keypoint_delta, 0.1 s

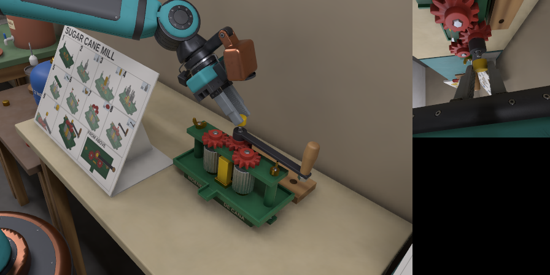R 86 387 639, 62 70 -37, 52 0 86, 23. Base. Camera 591, 2 57 82, 100 -4 0

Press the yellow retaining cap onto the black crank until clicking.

R501505500511501520488501481 B500500500
